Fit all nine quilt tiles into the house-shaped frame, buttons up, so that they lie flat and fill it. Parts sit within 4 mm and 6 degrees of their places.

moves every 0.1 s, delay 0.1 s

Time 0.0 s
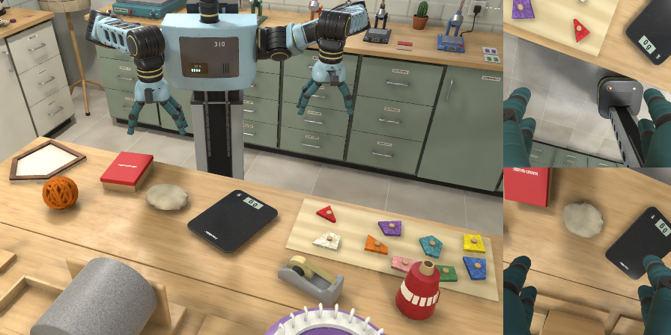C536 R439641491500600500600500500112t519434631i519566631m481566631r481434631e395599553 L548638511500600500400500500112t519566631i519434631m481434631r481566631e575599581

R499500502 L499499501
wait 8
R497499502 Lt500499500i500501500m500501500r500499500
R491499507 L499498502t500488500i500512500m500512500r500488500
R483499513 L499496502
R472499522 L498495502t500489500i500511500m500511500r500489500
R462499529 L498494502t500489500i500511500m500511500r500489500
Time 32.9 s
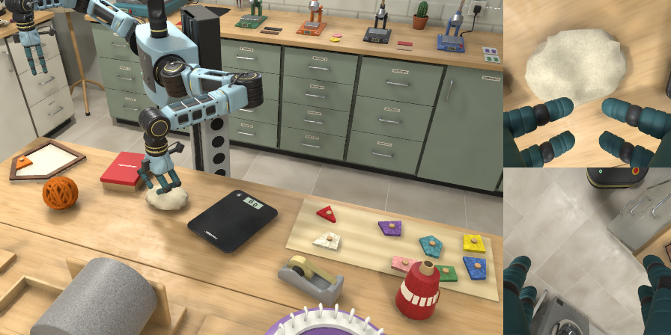C536 R299659636500600500545500411112t519434631i519566631m481566631r481434631e328617705 L440696490496600497575501433023t519520609i519481609m481481609r481519609e498640545

L585501471499496499500e513500525
L586502474499496499500e510501521
L587502478499496499500e508503517
L588502481499496499500
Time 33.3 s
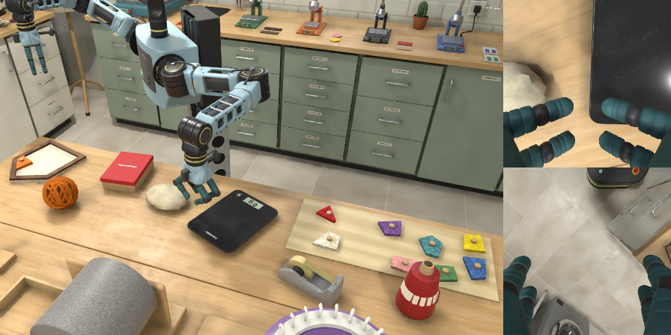C536 R299659636500600500545500411112t519434631i519566631m481566631r481434631e328617705 L468697481496600496577501437023t519520609i519481609m481481609r481519609e502641552

L588502485499496499500
L589503489499496499500
L590503494499496498500e501503500
L589503498499496498500e500506496
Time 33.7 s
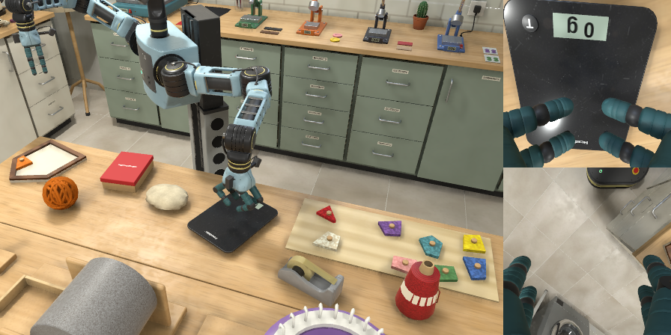C536 R299659636500600500545500411112t519434631i519566631m481566631r481434631e328617705 L497698476495600496580501440023t519520609i519481609m481481609r481519609e503641554

L584503502499496498500e499508494
L577503506499496499500
L565504508
L552505509500498498500
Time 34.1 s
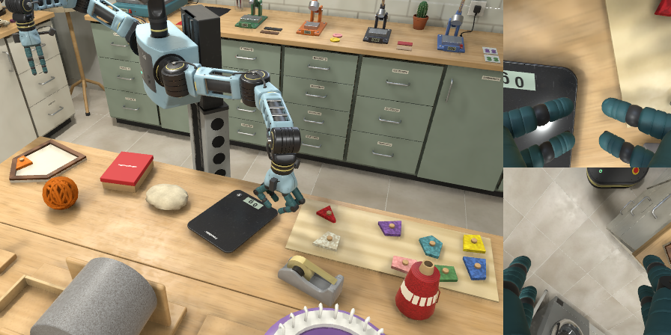C536 R299659636500600500545500411112t519434631i519566631m481566631r481434631e328617705 L523699477495600496582502443023t519520609i519481609m481481609r481519609e502644552

L536506508500498498500
L522506506
L511505504
hold
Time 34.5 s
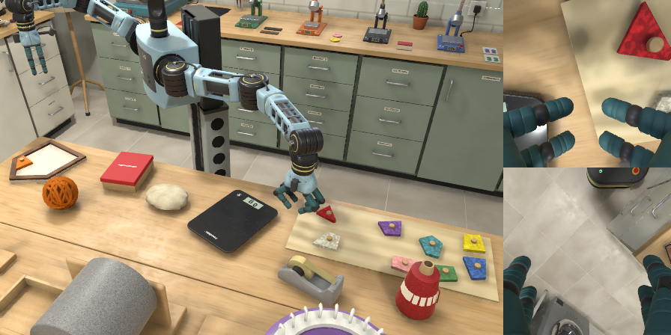C536 R299659636500600500545500411112t519434631i519566631m481566631r481434631e328617705 L532702479496600496583501445023t519520609i519481609m481481609r481519609e501645550

hold
hold
hold
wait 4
B498502500
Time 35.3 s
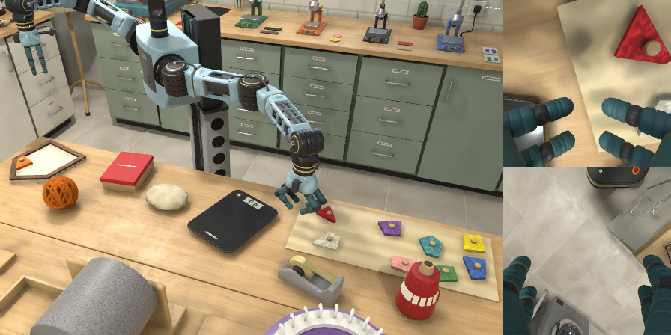C536 R299659636500600500545500411112t519434631i519566631m481566631r481434631e328617705 L532702479497600496583500445023t519520609i519481609m481481609r481519609e501645550

L500499502 B493507500
B486514500
B478522500
B471530501
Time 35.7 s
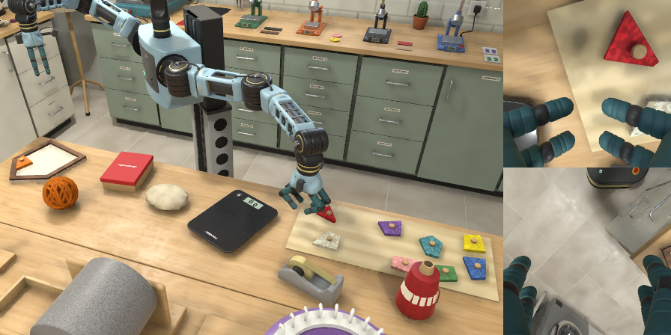C536 R305660634501600500545500411112t519434631i519566631m481566631r481434631e336617703 L539701477498600496583500445023t519520609i519481609m481481609r481519609e508645548

B465536501
B460541500
B456545500
B454547501
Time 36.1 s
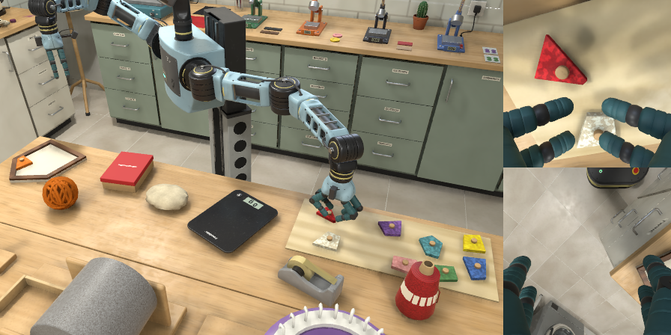C536 R328659626500600500545500411112t519434631i519566631m481566631r481434631e358617695 L562702469497600496584500445023t519520609i519481609m481481609r481519609e531645540

B452549501
B452549500
B453548500
B456545501
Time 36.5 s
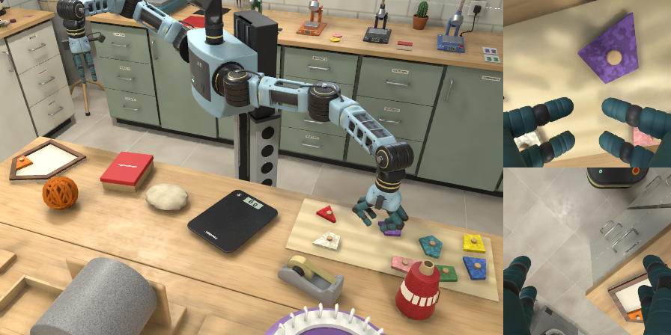C536 R356659616500600500545500411112t519434631i519566631m481566631r481434631e385617686 L590702460497600496584500445023t519520609i519481609m481481609r481519609e558645531

B459542501
B464537500
B469531500
L498498501 B476524501
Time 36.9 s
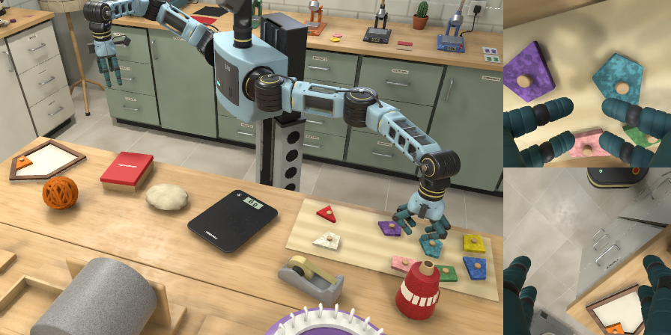C536 R378659609500600500545500411112t519434631i519566631m481566631r481434631e406617679 L612702453497600496584500445023t519520609i519481609m481481609r481519609e580645524

B483517501
B491509500
hold
hold
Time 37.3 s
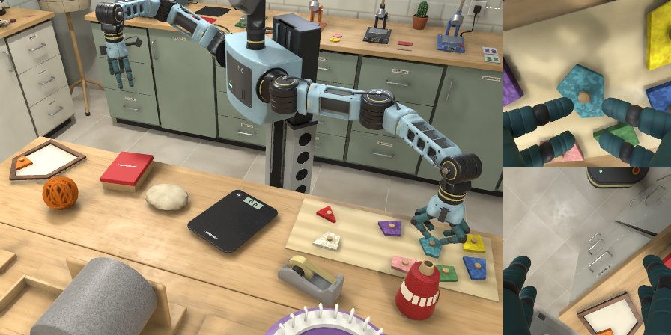C536 R384659607500600500545500411112t519434631i519566631m481566631r481434631e412617677 L618702451497600496584500445023t519520609i519481609m481481609r481519609e586645522

hold
hold
hold
hold
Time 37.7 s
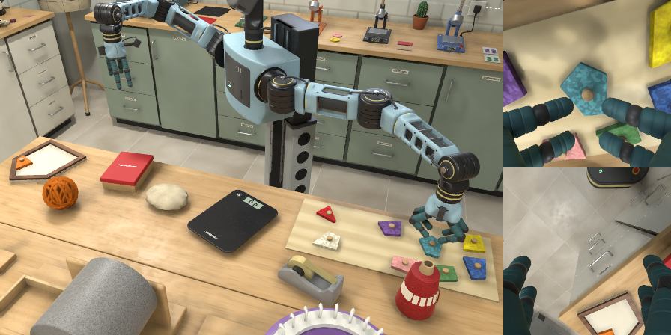C536 R383659607500600500545500411112t519434631i519566631m481566631r481434631e412617676 L617702451497600496584500445023t519520609i519481609m481481609r481519609e586645522

hold
hold
hold
hold
